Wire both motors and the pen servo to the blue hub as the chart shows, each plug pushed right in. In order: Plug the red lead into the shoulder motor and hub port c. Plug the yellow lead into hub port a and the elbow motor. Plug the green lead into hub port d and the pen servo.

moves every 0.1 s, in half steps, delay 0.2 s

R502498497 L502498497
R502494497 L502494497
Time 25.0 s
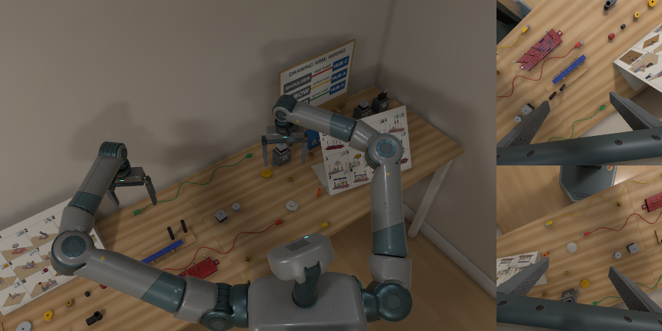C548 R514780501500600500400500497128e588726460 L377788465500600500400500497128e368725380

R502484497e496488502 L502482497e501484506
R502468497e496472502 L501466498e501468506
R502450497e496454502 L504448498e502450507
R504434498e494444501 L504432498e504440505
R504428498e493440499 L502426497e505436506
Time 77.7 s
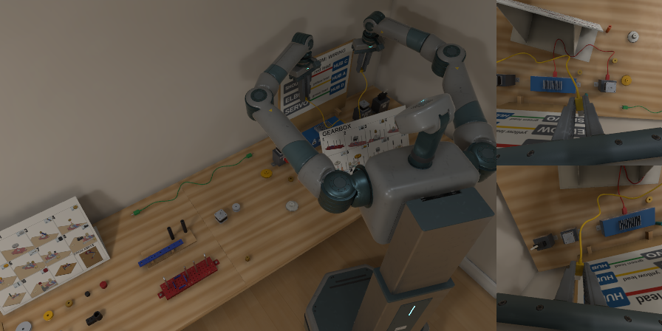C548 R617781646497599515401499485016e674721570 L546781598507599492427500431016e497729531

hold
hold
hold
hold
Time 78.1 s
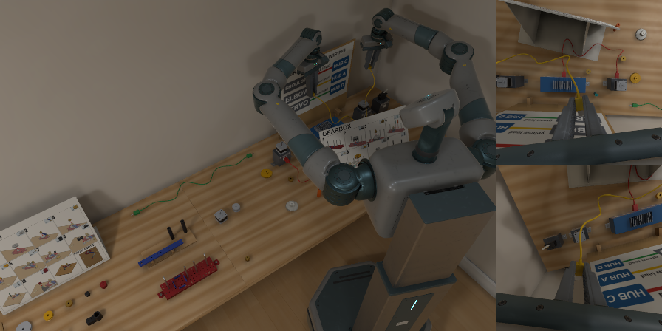C548 R621781648497599516401500487016e678721571 L550781601507599492426500432016e500729535

hold
hold
hold
R499496494
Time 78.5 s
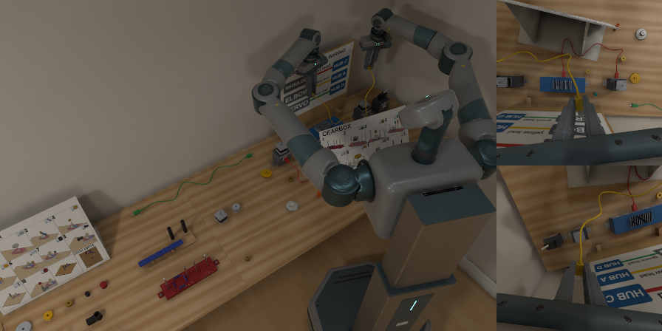C548 R621781648497599515401500487016e677721571 L550781602507599492426500432016e500730536

hold
hold
hold
hold
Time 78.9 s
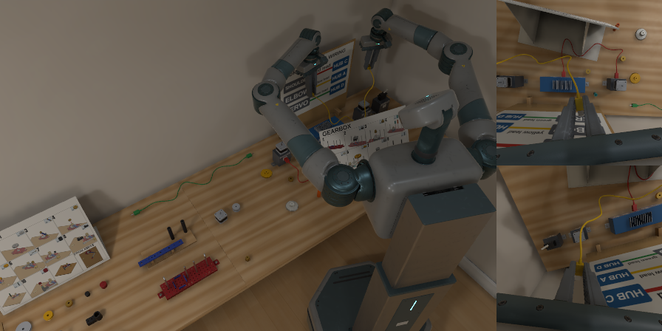C548 R621781648498599516401500487016e677721571 L550781601508599492426500432016e500730536

hold
R506506489500498500500 L505506491
R510518480500494500500 L510518480500502500500
R523542464500490500500 L521540466500504500500
R532564449500484500500 L531562453500508500500
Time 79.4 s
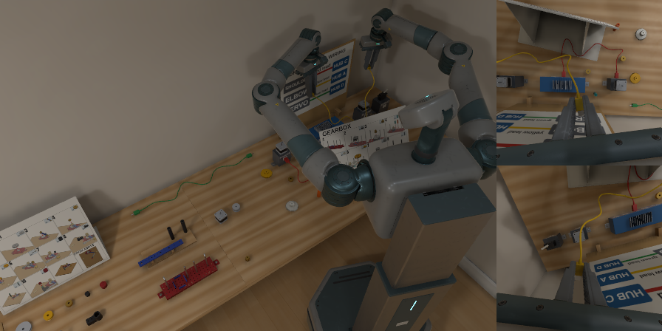C548 R621782647498599516401500486016e679721571 L550782601507599492426500432016e500730535

R543584435500480500500 L542582439500510500500
R549598427499476502500 L548598431498510499500
R548608428499474502500 L547608433498510499500e485562496
R541616433499472502500 L541616438498512499500
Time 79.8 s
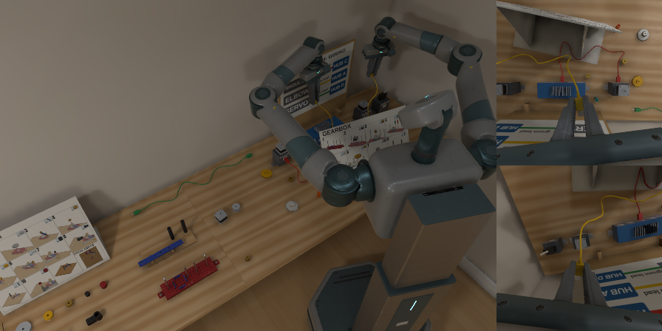C548 R626792640497599516402500478016e693726570 L555792594507599492424500435016e496737534

R529626449497470500500 L531624453498512499500
R520632465498470499500 L520630468500512500500
R509638479500470500500 L510636480500512500500
R504638488500472500500e499576504 L506638489500512500500e509572502
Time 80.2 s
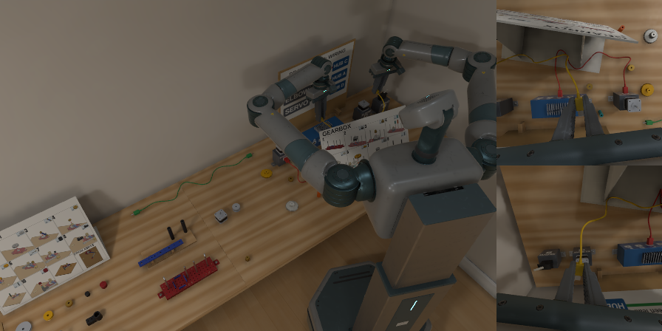C548 R632810631494599515407500463016e704735569 L561810585506599491420500440016e494747533

R501630493500476500500e492570507 L502630494500510500500
R501618496500480500500 L500618497501508498500
R501602496 L500602497
R500586497 L500586497
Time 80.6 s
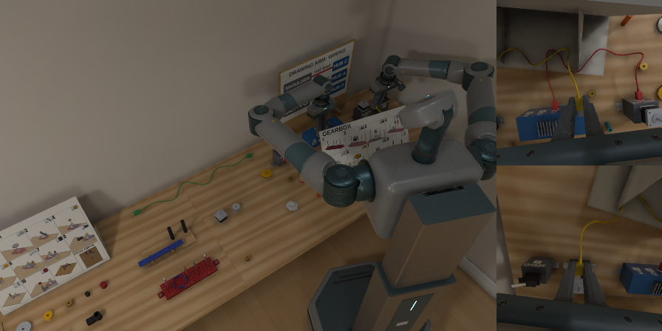C548 R633834629492599513414500449016e704746570 L562834584506599490416499445016e495758533

R500568497502498501500 L500570497
R500552497 L500552497
R500534497 L500534497
R501518498 L501518498
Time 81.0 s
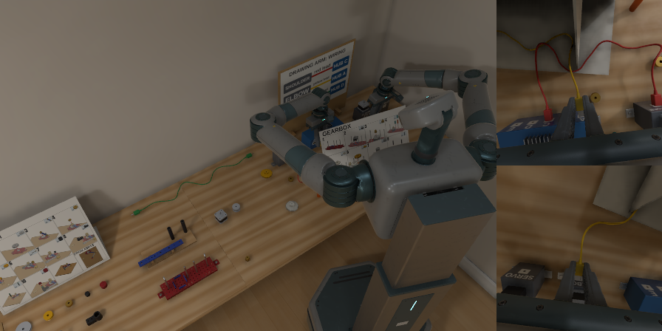C548 R633845629491599513415499447016e703753570 L562845584506599490416500446016e496765533

hold
hold
hold
hold
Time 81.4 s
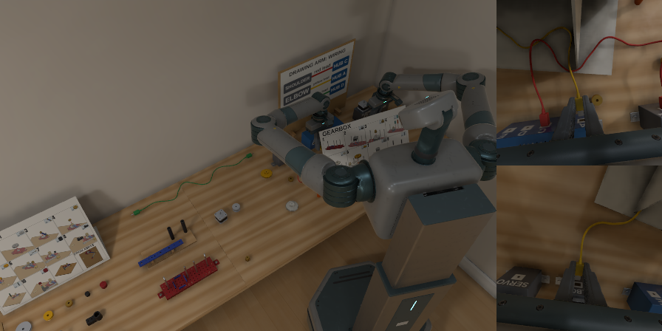C548 R633849629491599513415499447016e703755570 L562849584506599491416500446016e497767533

R498498499 L500498497
R494496501501498498500 L498498496
R490496503 L497498498
R489496504 L494498501502500501500
R489496507 L494498505
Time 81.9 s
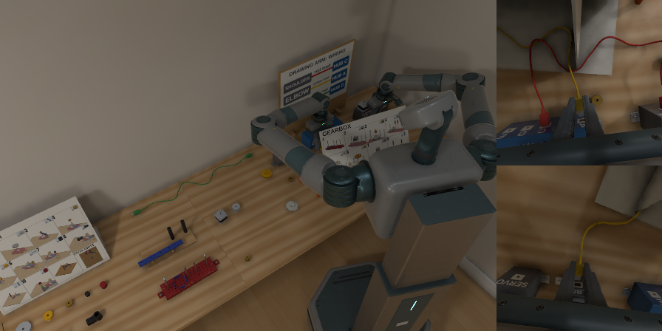C548 R633849630491599513416500446016e702755570 L562849584506599491416500446016e496767533

R490498510 L491498508
R491498511 L491498511
R491498511 L491498511
R491498511 L491498511
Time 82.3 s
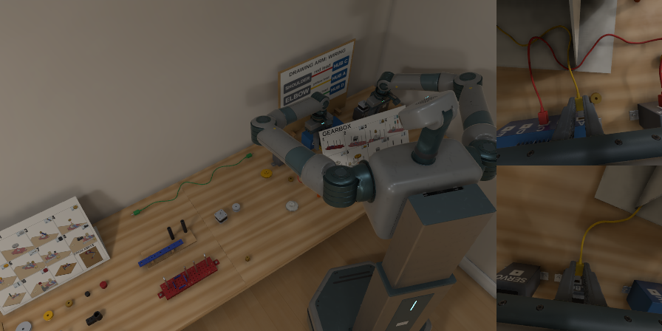C548 R631849631492599513416500446016e700755571 L561849585506599491416500446016e496767533

R491496511 L493498509
R491496511 L491498511
R490498513 L490496513
R488498516 L491496515
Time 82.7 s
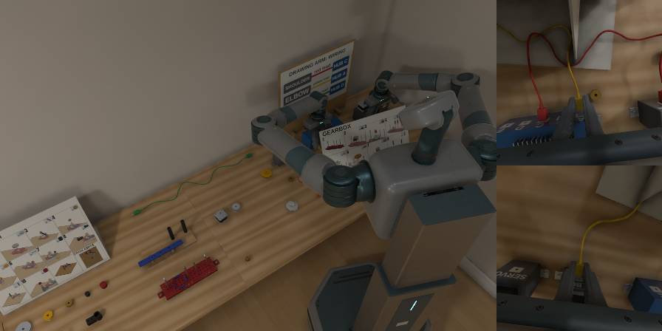C548 R630849633492599513416500446016e697756571 L560849587506599490416500446016e497767533

R489498514 L489496517
R487498517 L488496519502500501500
R485498519 L487496520
R485498519 L487496520
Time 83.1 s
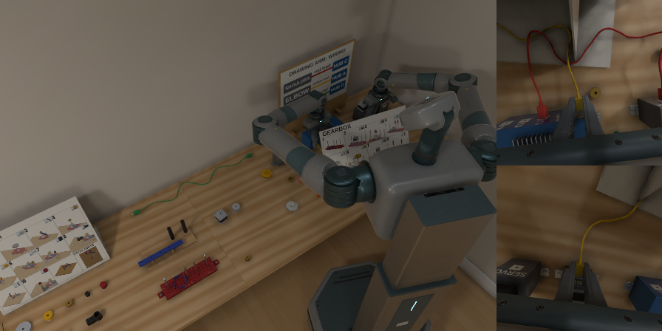C548 R630849634492599512416500446016e695756571 L559849588506599490415500447016e498767533

hold
hold
hold
R495498506 L495498506
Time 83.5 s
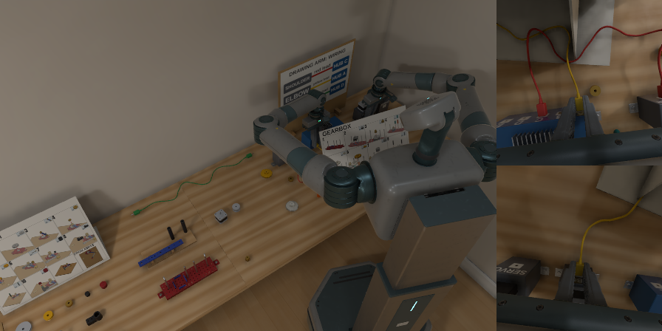C548 R629849634493599511416500446016e693757572 L559849589506599489415499447016e499767534

R498498499 L500498500
R501498496 L501498496e497490500
R503498492 L502498494e497494498
R502498494503500502500 L502498494e500494500
hold
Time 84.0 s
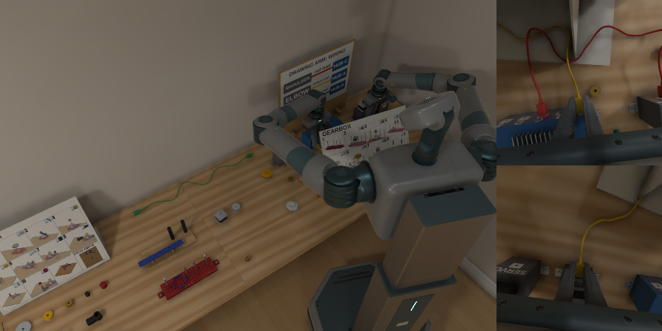C548 R629849634492599513416500446016e695756572 L559849589506599490415500447016e498767534

hold
hold
R499498494500500500511 L502498494500500500511
hold
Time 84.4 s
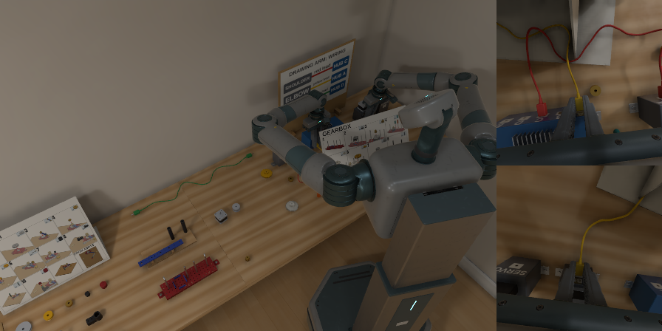C548 R629849634491599514416500446016e697756571 L559849589505599491416500446016e497766533

L501498496
R502496497
R501496498 L498498499
R501494498 L498496499
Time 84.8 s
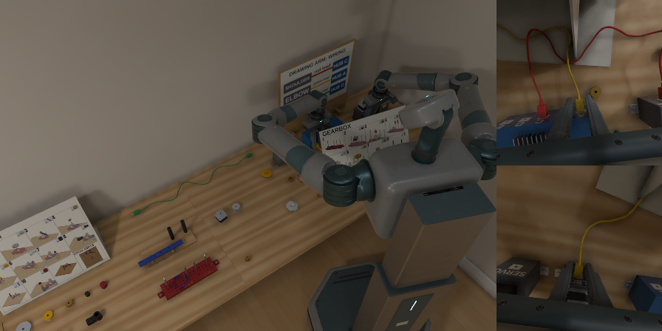C548 R629849634492599514416500446027e697756571 L559849588505599491415500447027e498766533

R500488497 L498490499
R502472494 L498472499
R503452492 L497452500
R505428491 L498426503
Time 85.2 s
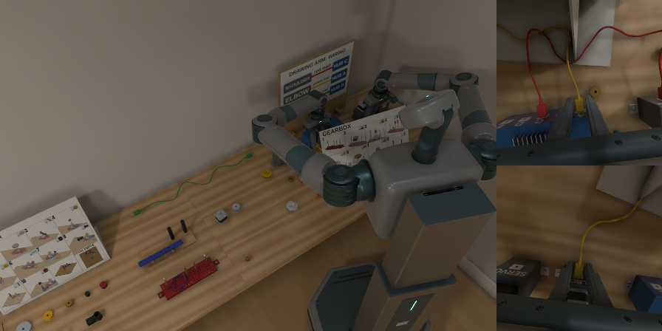C548 R629848634492599514416500446027e697755571 L559848588505599491415500447027e497766533

R505408491 L498406503
R502386494 L499386502
R501372496 L500370497e496434505
R498358499 L501358496e499422507
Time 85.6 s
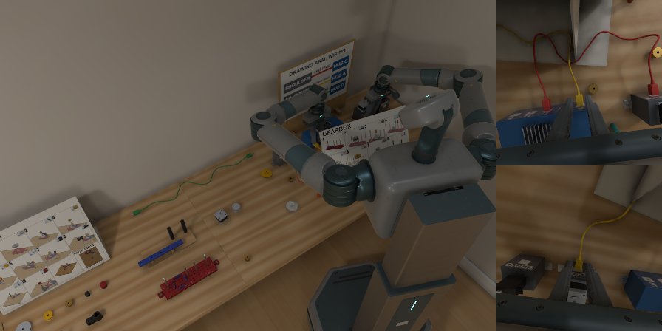C548 R630838633491599514416500446027e700748571 L558837589506599491416500446027e496759534

R497352500 L502352494
R497350500e491426495 L502350494
R499346502 L502348494
R496346502 L502348494
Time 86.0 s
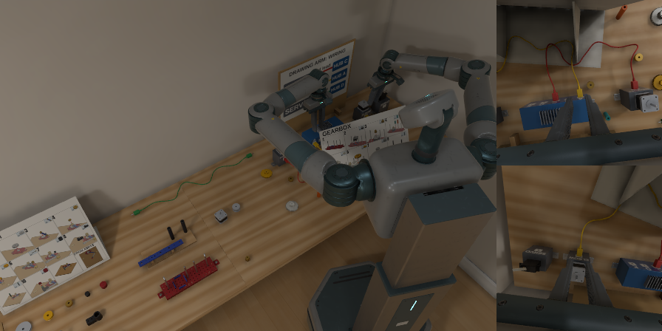C548 R630813633491599514416500446027e702737570 L559813589506599491416500446027e495747534

R497350500 L502352494
R497368500 L502368494
R497390500 L502392494e516442502
R498426499 L501428496
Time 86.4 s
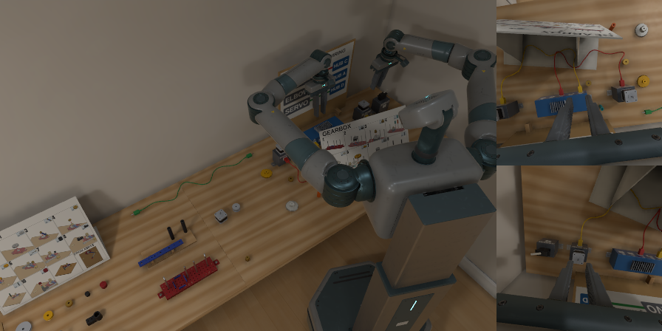C548 R629793634491599514416500446027e700725568 L559793588506599491416500446027e496735534

R498458499 L500458497
hold
R501492498
hold
